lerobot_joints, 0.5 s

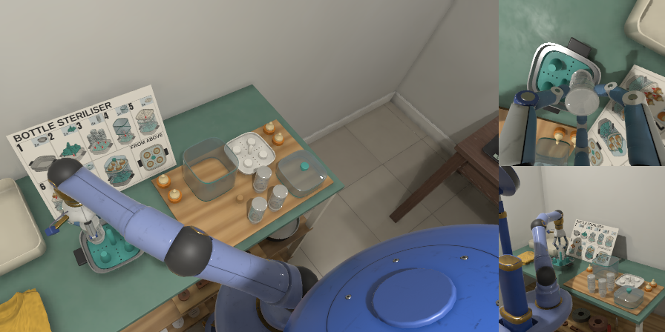R joints -58 49 -43 62 32 80 27, 525 348 140, 0 1 -100, 99 -12 0, 42, tips 0 -29 145, 26 14 145, -25 14 145. Torso joints 515. Base. Camera 4 348 1111, 38 -42 -82, -57 -81 14
{"j1.pos": -57.6, "j2.pos": 48.9, "j3.pos": -43.1, "j4.pos": 61.8, "j5.pos": 32.1, "j6.pos": 79.5, "j7.pos": 26.8, "grip.pos": 29, "thumb_x.pos": 0.0, "thumb_y.pos": -28.9, "thumb_z.pos": 145.2, "index_x.pos": 25.6, "index_y.pos": 14.5, "index_z.pos": 145.4, "middle_x.pos": -24.6, "middle_y.pos": 14.3, "middle_z.pos": 145.3, "t1.pos": 515.2, "forward.pos": 0.0, "left.pos": 0.0, "turn_left.pos": 0.0}

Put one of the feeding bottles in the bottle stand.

{"j1.pos": -57.7, "j2.pos": 49.0, "j3.pos": -42.9, "j4.pos": 62.1, "j5.pos": 32.2, "j6.pos": 79.0, "j7.pos": 26.7, "grip.pos": 32, "thumb_x.pos": 0.0, "thumb_y.pos": -31.6, "thumb_z.pos": 145.7, "index_x.pos": 27.1, "index_y.pos": 15.5, "index_z.pos": 145.7, "middle_x.pos": -26.5, "middle_y.pos": 15.8, "middle_z.pos": 145.9, "t1.pos": 515.1, "forward.pos": 0.1, "left.pos": 0.2, "turn_left.pos": 0.0}
